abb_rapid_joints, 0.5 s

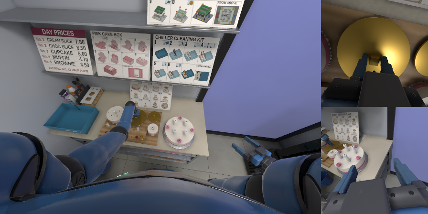R joints 78 -1 107 70 -111 -80, 331 -464 292, 81 42 -41, 46 -89 0, 94. L joints 7 30 42 2 -64 -12, 610 271 38, 14 -1 -99, -8 -100 0, 36. Torso joints 845. Base. Camera 102 5 940, 58 4 -82, 7 -100 0
T_ROB_R: MoveAbsJ [78.5,-0.5,107.3,70.2,-110.6,-80.5], vmax, fine, tool0;
T_ROB_R: g_MoveTo 94.0;
T_ROB_L: MoveAbsJ [6.6,29.9,42.2,1.7,-64.3,-11.8], vmax, fine, tool0;
T_ROB_L: g_MoveTo 36.2;
Set_torso [845.0];
Set_base [0.0,0.0,0.0];

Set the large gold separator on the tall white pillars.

T_ROB_L: MoveAbsJ [6.6,29.5,43.5,1.7,-65.2,-11.8], vmax, fine, tool0;
T_ROB_L: g_MoveTo 0.2;
Set_base [0.2,0.0,0.0];
